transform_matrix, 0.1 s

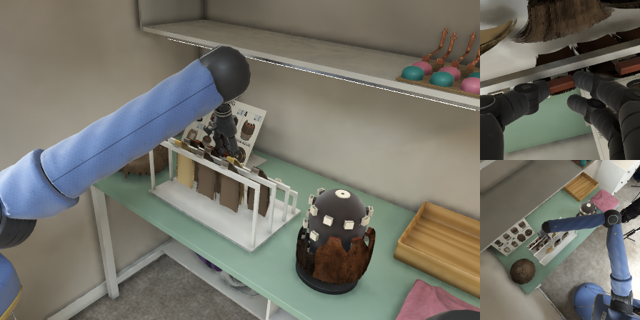R 808 -624 183, 23 -9 -97, 76 64 12, 21, tips 0 -22 176, 15 23 178, -15 20 177. Base. Camera -482 -799 850, 88 9 -47, 12 -99 5
matrix: -0.612 0.757 0.229 0.808 0.760 0.643 -0.091 -0.624 -0.217 0.119 -0.969 0.183; gripper: 0.021; thumb: 0.000 -0.022 0.176; index: 0.015 0.023 0.178; middle: -0.015 0.020 0.177
base: 0.000 0.000 0.000

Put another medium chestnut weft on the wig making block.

matrix: -0.612 0.756 0.230 0.808 0.760 0.643 -0.091 -0.624 -0.217 0.119 -0.969 0.183; gripper: 0.006; thumb: 0.000 -0.016 0.174; index: 0.015 0.016 0.176; middle: -0.015 0.019 0.177
